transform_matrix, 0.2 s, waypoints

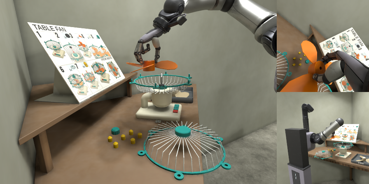R 502 -67 1035, 0 0 -100, 90 44 0, 37, tips 13 14 104, 20 63 105, 5 63 105, -8 36 47. Base. Camera 349 541 1096, 30 -92 -27, -95 -30 -4
matrix: -0.436 0.900 -0.002 0.502 0.900 0.436 0.004 -0.067 0.005 0.000 -1.000 1.035; gripper: 0.037; thumb: 0.013 0.014 0.104; index: 0.020 0.063 0.105; middle: 0.005 0.063 0.105; ring: -0.008 0.036 0.047
base: 0.000 0.000 0.000

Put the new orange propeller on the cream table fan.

matrix: -0.372 0.928 -0.001 0.495 0.928 0.372 -0.003 -0.133 -0.003 -0.002 -1.000 1.047; gripper: 0.022; thumb: 0.014 0.034 0.100; index: 0.019 0.054 0.103; middle: 0.005 0.053 0.102; ring: -0.008 0.035 0.047
